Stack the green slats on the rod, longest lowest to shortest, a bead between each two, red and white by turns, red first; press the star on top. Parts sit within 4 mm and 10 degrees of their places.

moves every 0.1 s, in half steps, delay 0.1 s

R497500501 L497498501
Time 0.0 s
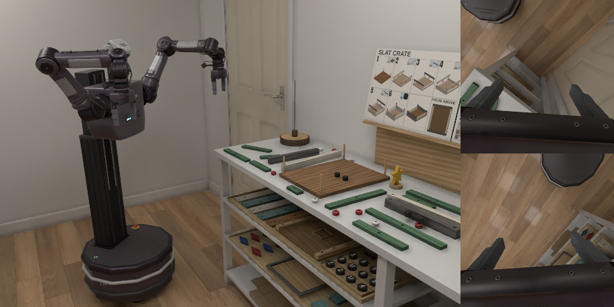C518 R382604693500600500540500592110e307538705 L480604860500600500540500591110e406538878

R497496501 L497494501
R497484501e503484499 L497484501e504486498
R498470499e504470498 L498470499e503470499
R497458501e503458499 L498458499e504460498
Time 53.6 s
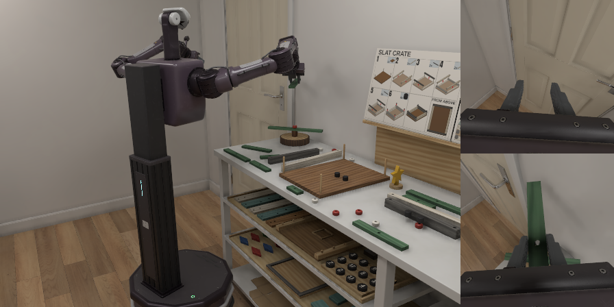C518 R581587811519571568596500473029e548545691 L452564906550542575583500445044e351560828

R500570496
R499594497
R499604497e507538504
R499602497e505538503
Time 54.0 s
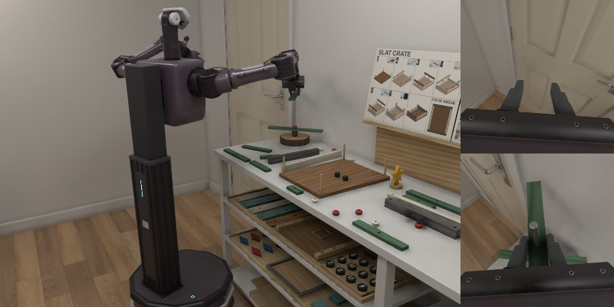C518 R581605811519571568596500473029e549552690 L452564906550542575583500445044e351560828

R499602497e504540505
R499602497
R499596497
R499586497
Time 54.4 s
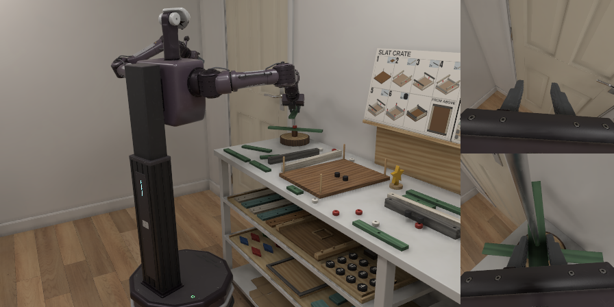C518 R581628811519571568596500473029e550560691 L452564906550542575583500445044e351560828

R499562497
R498538496
R498518496
R499510497500500500515
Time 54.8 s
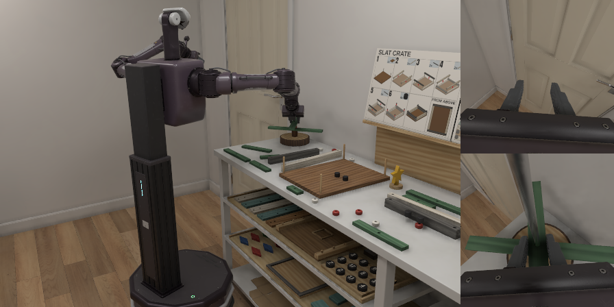C518 R581640811519571568596500473029e550567693 L452564906550542575583500445044e351560828

R501504498
R499504497
hold
hold
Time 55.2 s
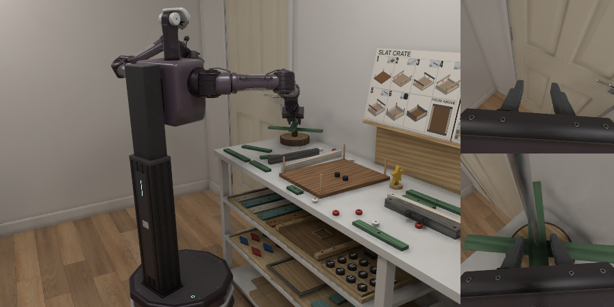C518 R581642811519571568596500473044e550568693 L452564906550542575583500445044e351560828

hold
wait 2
R498490487
R494478474
R489462455
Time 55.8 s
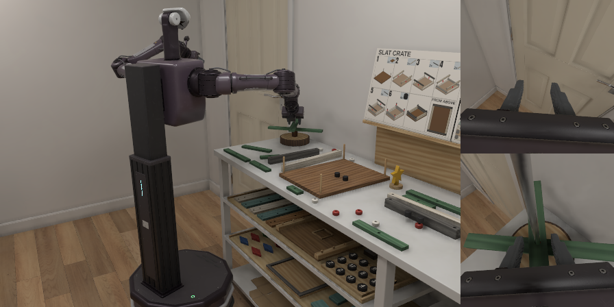C518 R581640809519571568596500473044e550568693 L452564907550542575583500445044e351560828

R484450438502502501491
R493448432502508501500
R505452434500516500500
R520460445500524500500
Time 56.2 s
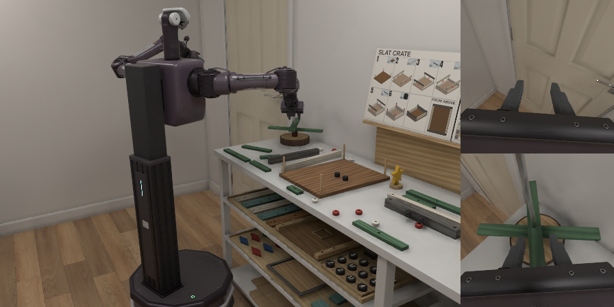C518 R579630796522570568595500469035e550564679 L452564906550542575583500445044e351560828

R532470452499532502500e496484479
R537476454499534502500
R538478453500536500500
R537484452500536500500
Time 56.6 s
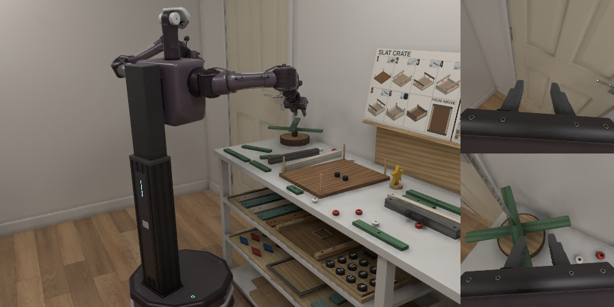C518 R586624786537571560585500447035e548561671 L452564906550542575583500445044e351559828

R538490450500536500500
R537500452500536500500
R536510453498536499500
R537518452498536499500
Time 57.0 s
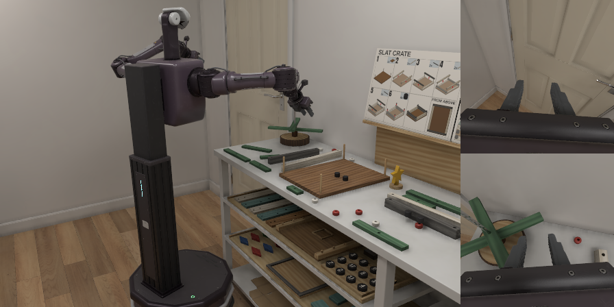C518 R594623776552571548567501426035e548561668 L452564906550542576583500445044e351560828

R535522451500536500500
R535526451500536500500
R535528451500536500500
R532526452500536500500e506502522
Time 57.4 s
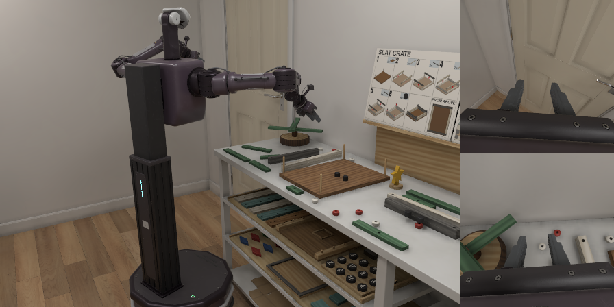C518 R602628765563571532544500410035e548562669 L452564906550542575583500445044e351560828

R532526452500536500500e507502525
R533526450498538499500e506506531
R531528449498538499500
R530528451500536500500
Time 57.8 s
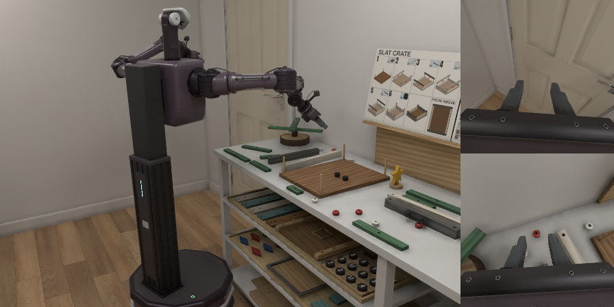C518 R610635755569571512518500402035e549563673 L452564906550542575583500445044e351560828

R530526451500536500500
R531528449500536500500
R530528451500536500500
R529528450500536500500
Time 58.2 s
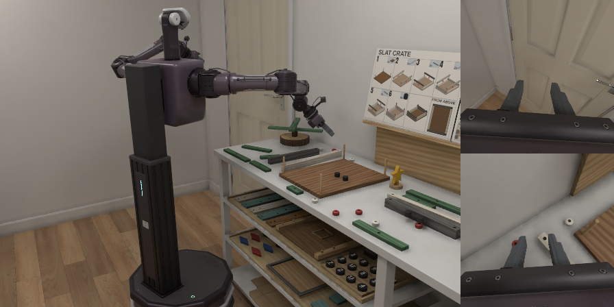C518 R617641744570571493490500400035e550566679 L452564906550542575583500445044e351560828

R529526450500536500500
R528526451500536500500
R527526453500534500500
R526524455498532499500
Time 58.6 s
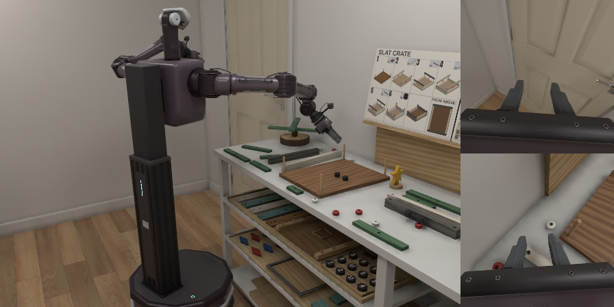C518 R624647734566571475463500407035e550570686 L452564906550542575583500445044e351560828

R524522458498530499500
R515516469500522500500
R509508480500514500500
hold
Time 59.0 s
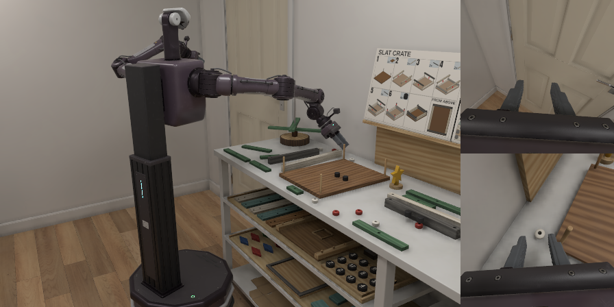C518 R629652726559571462446500416035e550574694 L452564906550542575583500445044e351560828

R498500496
hold
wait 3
R498498499
R500498500
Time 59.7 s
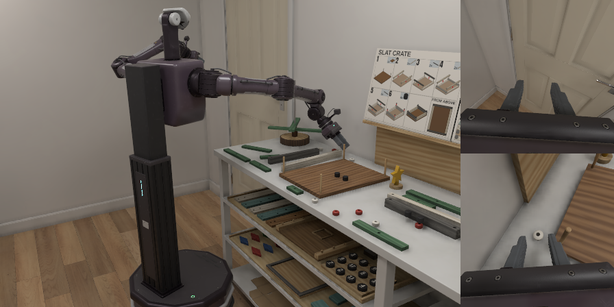C518 R629652726559571461445500417035e550575695 L452564906550542575583500445044e351560828

hold
R498498499
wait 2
R504504493
R509512489
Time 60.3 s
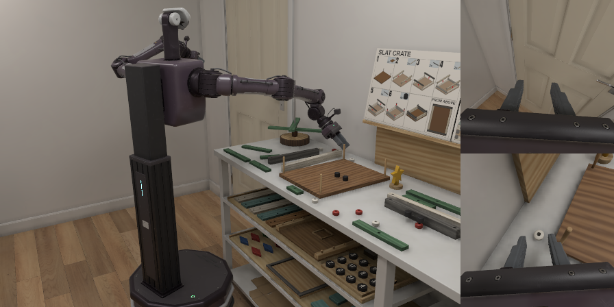C518 R629652726559571461445500417035e550575695 L452564906550542575583500445044e351560828

R517526482501502498500
R525536475
R524542477500500500500
R518542485
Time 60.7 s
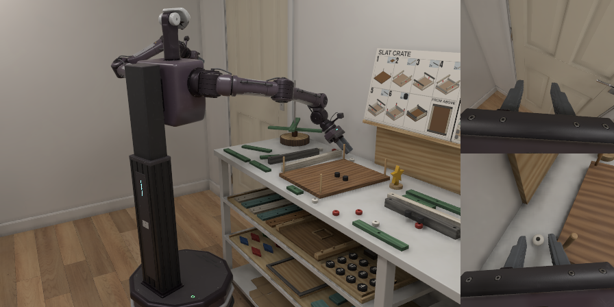C518 R633658723559570460444500417035e549577696 L452564906550542575583500445044e351560828

R508534491
R500522496
R498508499
hold
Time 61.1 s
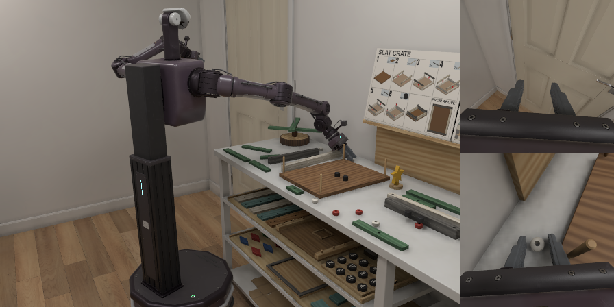C518 R636665721559571460444500417035e548582699 L452564906550542575583500445044e351560828

hold
R497498498500500500465
hold
hold
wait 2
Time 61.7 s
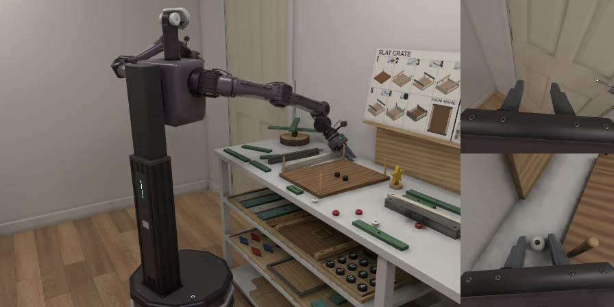C518 R636666721559571460444500417035e548582699 L452564906550542575583500445044e351560828

hold
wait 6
R498498496
hold
hold
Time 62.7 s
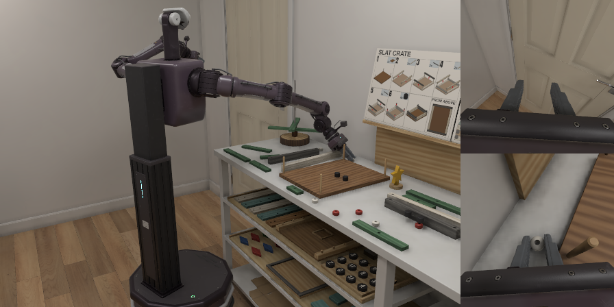C518 R636666721559571460444500417022e548582699 L452564906550542575583500445044e351560828

hold
R498486496
R497468498
R496440502502498501500e507468488
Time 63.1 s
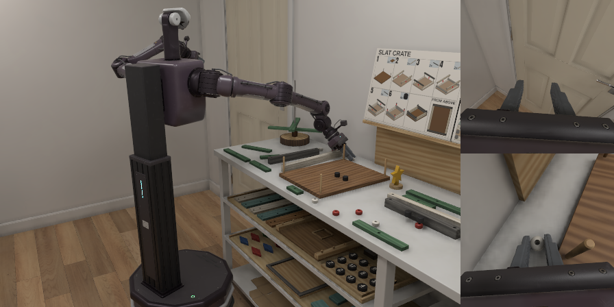C518 R635664720559571460444500417022e548581699 L452564906550542575583500445044e351560828

R494418510502494501500e509454480
R487410527500486500500e509450475
R478412547498476499500
R474416561498468499500
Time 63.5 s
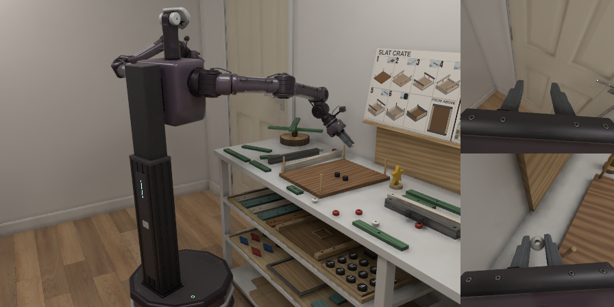C518 R634647725562571466451500413022e550572692 L452564906550542576583500445044e351560828

R470422568500466500500
R469424570500466500500
R469422570500464500500
R470422573502464501500
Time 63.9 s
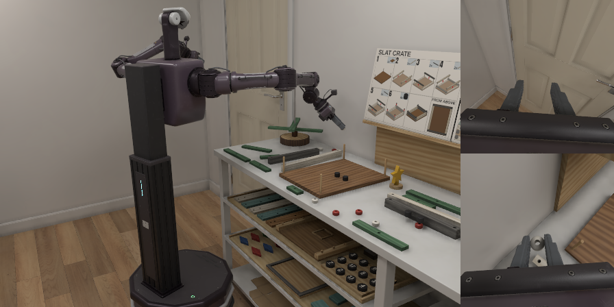C518 R627629741569570483476500403022e550564686 L452564906550542575583500445044e351560828

R469422572502464501500
R469424572500464500500
R469424572500464500500
R467422571500464500500
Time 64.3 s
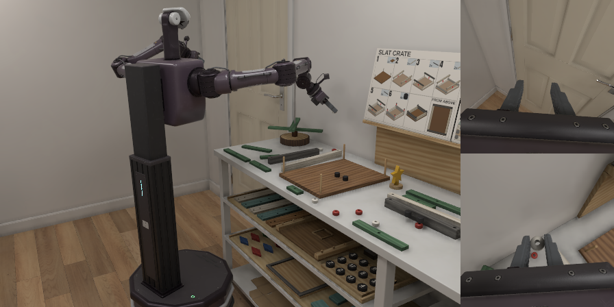C518 R621612757571571503503500400022e550558684 L452564906550542576583500445044e351560828

R467422571500464500500e495466513
R466422573500464500500e495468518
R465424570500464500500e495474520
R460430567502464501500
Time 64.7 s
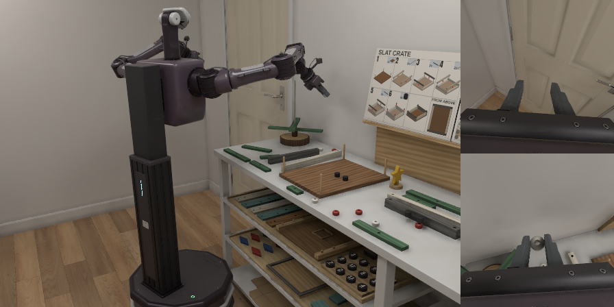C518 R613595774567571522531500405022e549551686 L452564906550542576583500445044e351560828

R454434566502464501500
R445444561500464500500
R437452559500464500500
R427462555500464500500
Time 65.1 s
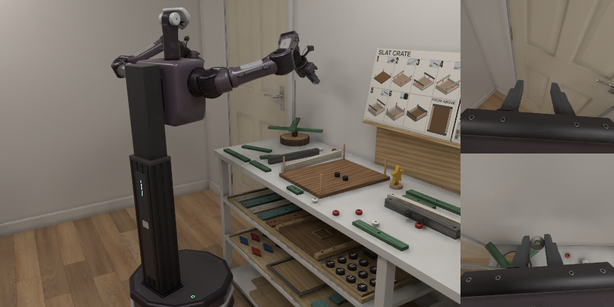C518 R602582788559571539555500417022e548546689 L452564906550542575583500445044e351560828

R421470550502464501500
R418480543502466501500
R420490535500470500500e498494503
R438496525500476500500
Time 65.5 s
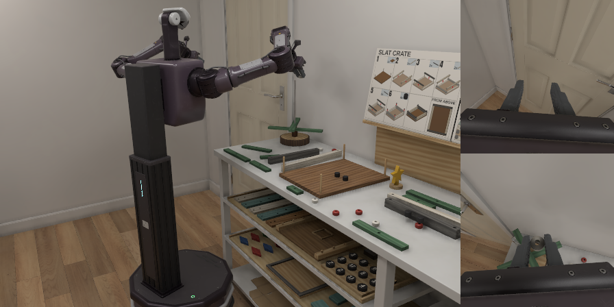C518 R585576799547571553575500434022e547545690 L452564906550542575583500445044e351560828

R461498512500486500500
R482500504502494501500
hold
hold
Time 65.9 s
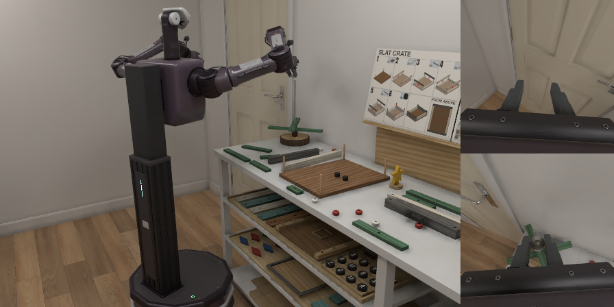C518 R577576802542570558581500441022e547544691 L452564906550542575583500445044e351560828

hold
hold
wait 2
R501500494
hold
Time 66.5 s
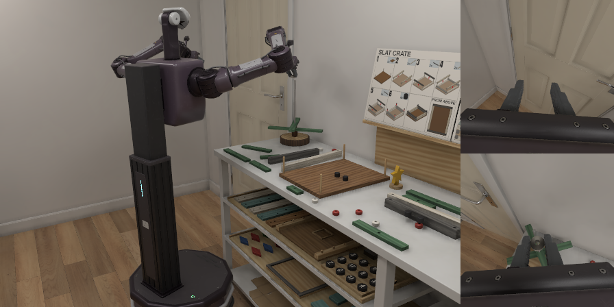C518 R578576802541570558581500441022e547544690 L452564906550542575583500445044e351560828

R500498496
R499498497
hold
R502500501
R505502507
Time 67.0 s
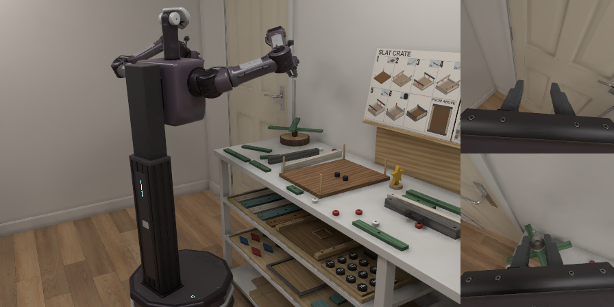C518 R578576802541570558581500441022e547544690 L452564906550542575583500445044e351560828

R508506518
R514508528
R515508531
R511504522
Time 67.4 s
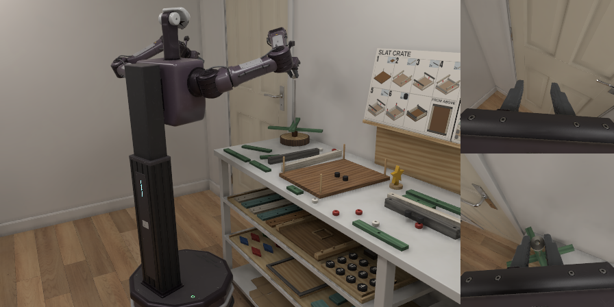C518 R580578808541571557581500441022e547544694 L452564906550542576583500445044e351560828

R506504510
R502506501
R500512496
R500514496
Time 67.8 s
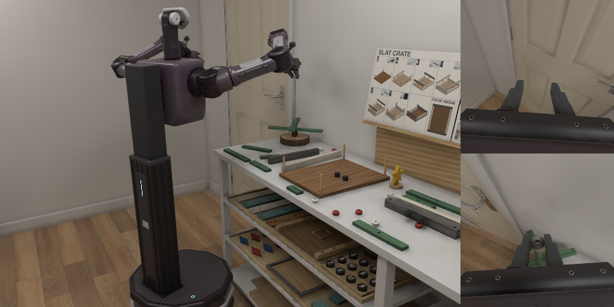C518 R581580810541571558581500441022e547545698 L452564906550542575583500445044e351560828

R499520497
R499530497
R499540497
R499540497
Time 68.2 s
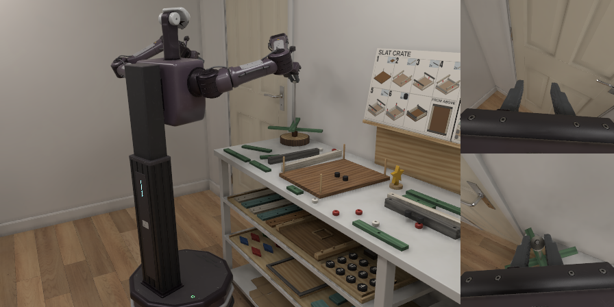C518 R581586810542571557581500441022e548547697 L452564906550542575583500445044e351560828

R499554497
R499578497
R499596497
R499600497e505536498
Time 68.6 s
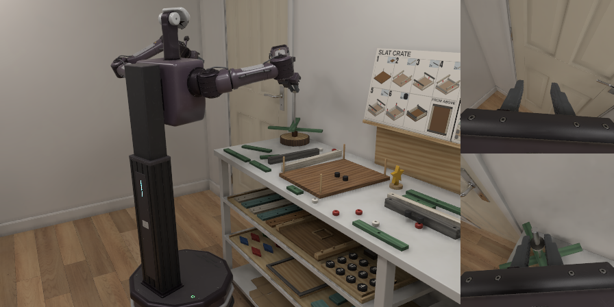C518 R581600810542571557581500441022e549553696 L452564906550542575583500445044e351560828

R499600497
R499600497
R499596497
R499590497
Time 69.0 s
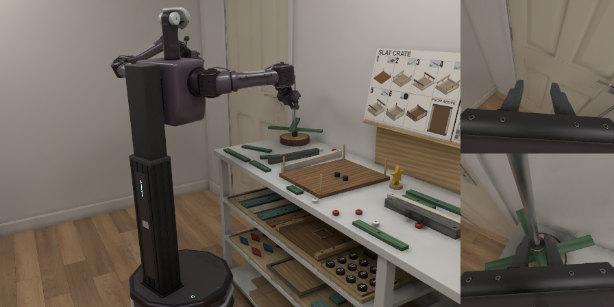C518 R581623810541571557581500441022e550561695 L452564906550542575583500445044e351560828

R499570497
R499546497
R499526497
R499514497
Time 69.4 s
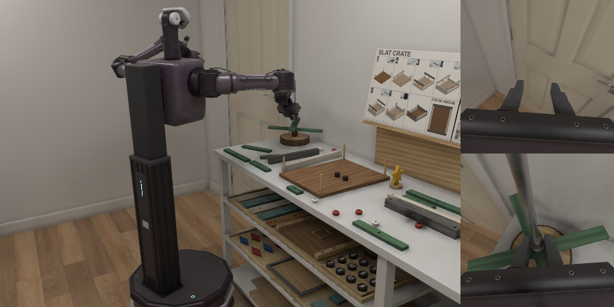C518 R581637810541570558581500441022e550568696 L452564906550542575583500445044e351560828

R499506497500500500522
R499504497
hold
hold
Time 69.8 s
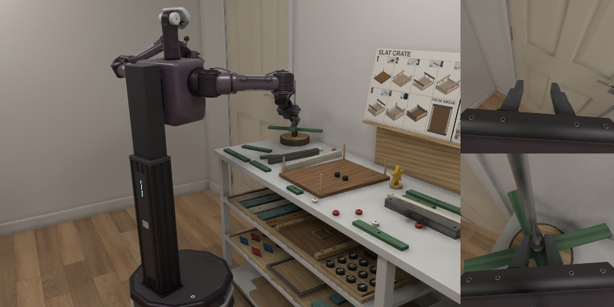C518 R581638810542570558581500441023e550569696 L452564906550542575583500445044e351560828

hold
hold
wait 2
R493490489 L507504483500504500500
R485480478 L513514468499510502500
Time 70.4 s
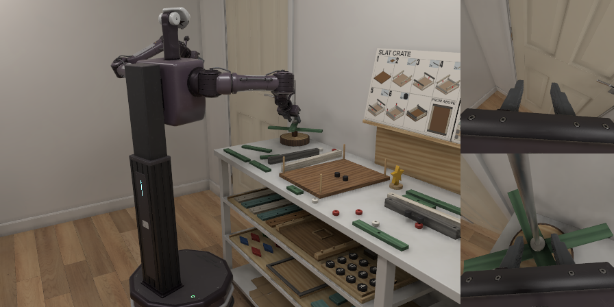C518 R581639810541571557581500441044e550569696 L452564906550542575583500445044e351560828

R476464461 L523526444498518503500
R468452447500498500496 L535536421496524502500
R472454440501492498500e498478439 L541542408496528502500
R483464437504486498500 L544546403495532504500
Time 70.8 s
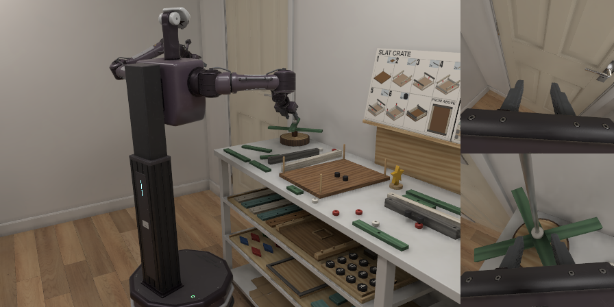C518 R576632803541571558581500442044e550566688 L457570896558545568576500435044e349562826

R500482440505478498500 L544550403495532504500
R514494443506470497500 L545550401495532504500
R521502443506466497500 L545550401496532507500
R521502443508466498500 L544550403497532505500
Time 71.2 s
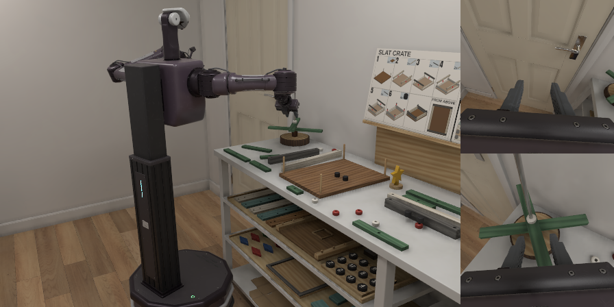C518 R575627790533567566590500456040e548565670 L467581875571548551559500419044e346565824

R519502442508466498500 L541550404497532505500
R519502442508466498500 L539550403497532505500
R519502442510466499500 L539548403497532505500
R519502442509466500500 L539550403497532505500
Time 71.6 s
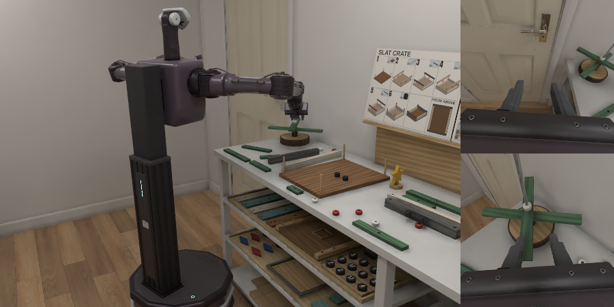C518 R580627778516563576598500480040e543567656 L476592854579553532537500407044e347565825

R517502441509466500500 L539550403499532506500e531482522
R517502441509466500500 L539550403499534506500e540478527
R517502441509466500500 L536548403499532506500e547478531
R516502440508466502500 L534548404499532506500e557478533
